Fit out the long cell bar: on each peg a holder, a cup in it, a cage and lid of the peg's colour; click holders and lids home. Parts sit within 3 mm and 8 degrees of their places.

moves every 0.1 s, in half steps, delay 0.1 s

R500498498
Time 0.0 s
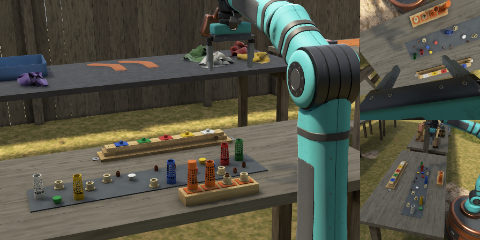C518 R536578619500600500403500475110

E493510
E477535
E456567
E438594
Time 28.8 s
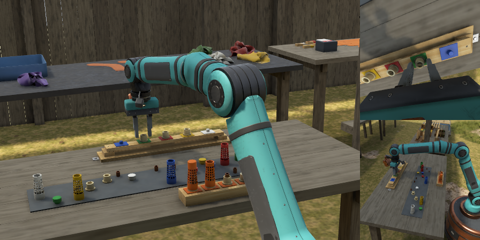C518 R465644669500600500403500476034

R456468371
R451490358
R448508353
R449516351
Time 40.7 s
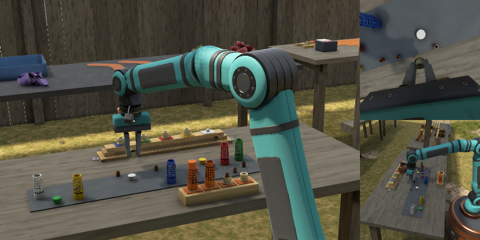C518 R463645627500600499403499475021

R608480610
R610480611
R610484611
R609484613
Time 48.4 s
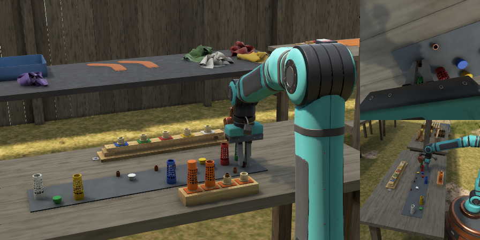C518 R547657628500600500403500475011

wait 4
R500462500
R497426503
R492392516
R485380535
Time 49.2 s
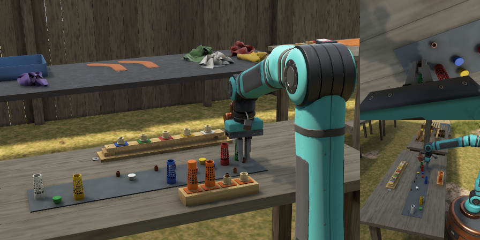C518 R547652628500600500403500475011

R472392567
R461414595
R451444618
R444466630
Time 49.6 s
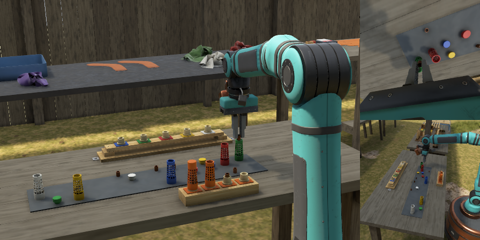C518 R543636638500600500403500475011

R443482634
R443490636
R442498636
R442502636
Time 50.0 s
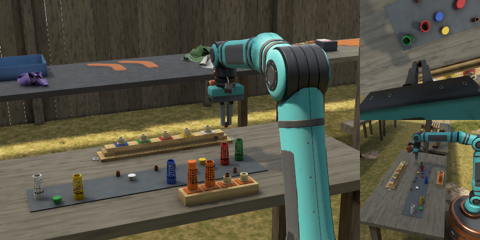C518 R535633659500600500403500475011

R442508636
R443514634
R452526616
R462536593
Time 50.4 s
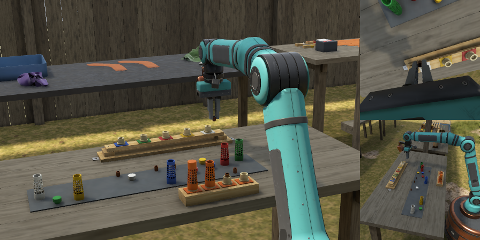C518 R526634680500600499403500475011

R475532558
R486518530
hold
hold
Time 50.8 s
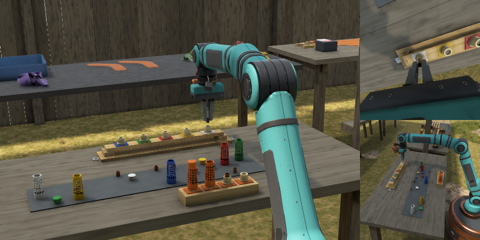C518 R522639689500600500403500475011

R500500500
hold
hold
hold
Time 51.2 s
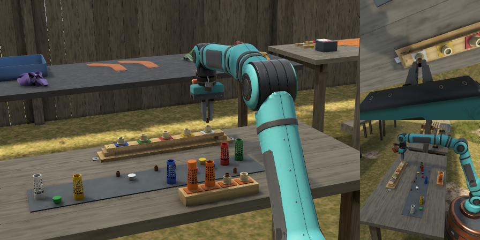C518 R522639690500600500403500475011

R500506498
R500516500502500500500
R500522500
R500526500
R500526498
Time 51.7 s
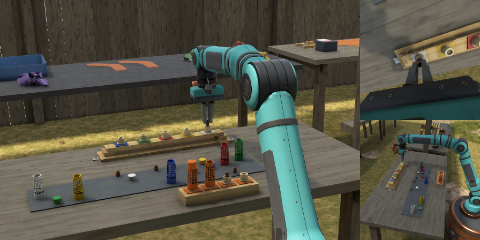C518 R522642690500600500403500475011

R500526498
R500514498
R500502500
hold
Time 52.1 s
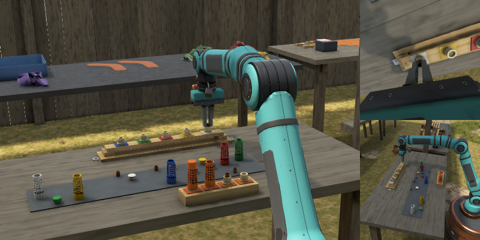C518 R522644690500600501403500475011

R500496500
hold
hold
R500496498500500502513
hold
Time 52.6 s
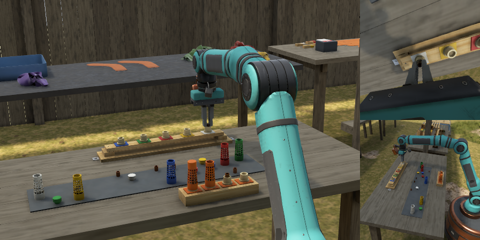C518 R522644690500600500403500475011

hold
hold
hold
R500498498
hold
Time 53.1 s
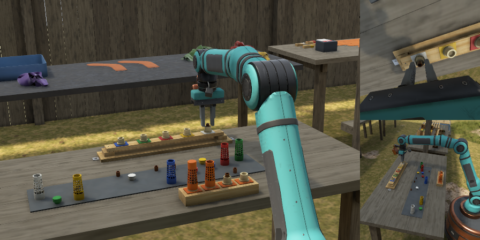C518 R522644690499600500403499475024

hold
R504470478
R509442455
R518428420
R526432389
R532452368
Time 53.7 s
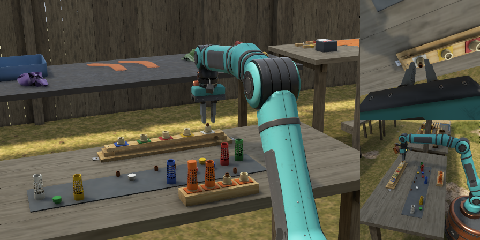C518 R523638685499600500403499475024

R535468356
R536482352
R536494350
R536504350
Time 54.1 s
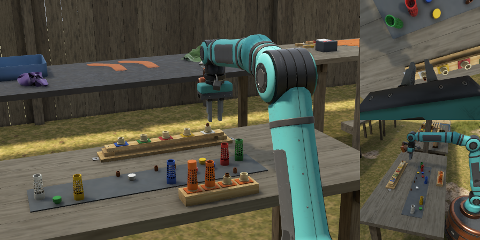C518 R528633665499600500403499475024

R534512350
R534524352
R533534354
R534550360
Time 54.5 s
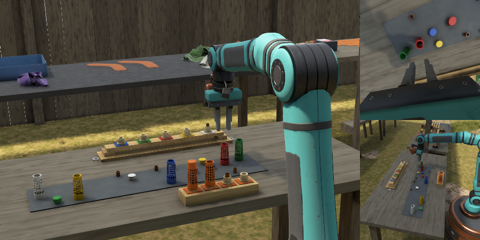C518 R533634642499600500403499475024

R531564370
R525578395
R517582424
R511564455
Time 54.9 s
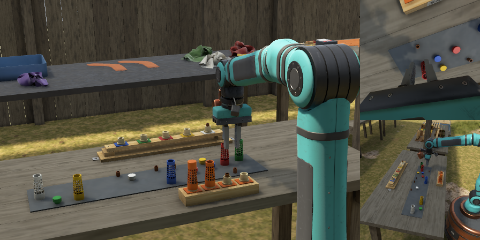C518 R538643622499600500403499475024

hold
hold
hold
hold
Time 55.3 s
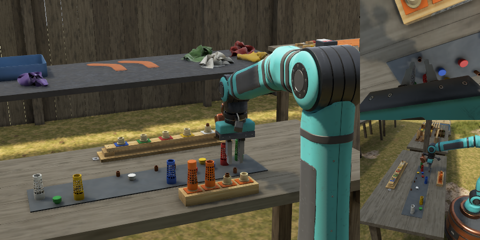C518 R539651617499600500403499475024

hold
R500514498
R500528498
R500536498500502498500
R500530498
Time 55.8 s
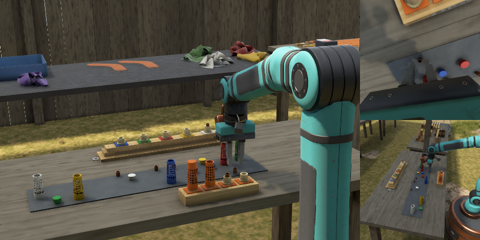C518 R539653617499600500403499475024

R500518498
hold
hold
R500500498500500500485
